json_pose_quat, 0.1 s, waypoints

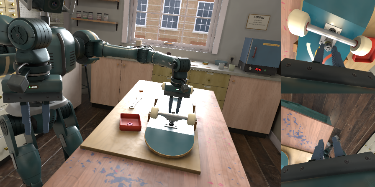R 519 -326 238, 0 0 -100, -53 -85 0, 26. L 584 267 127, -1 0 -100, -86 -52 1, 22. Base. Camera 946 -551 492, -53 78 -32, 81 58 10
{"right": {"position": [0.519, -0.326, 0.238], "rotation": [0.001, 0.961, -0.277, -0.002], "gripper": 0.026}, "left": {"position": [0.584, 0.267, 0.127], "rotation": [0.003, 0.871, -0.491, -0.003], "gripper": 0.022}, "base": [0.000, 0.000, 0.000]}

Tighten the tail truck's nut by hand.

{"right": {"rotation": [-0.002, 0.962, -0.274, -0.002]}, "left": {"position": [0.584, 0.268, 0.127], "rotation": [0.003, 0.870, -0.493, -0.003], "gripper": 0.000}}
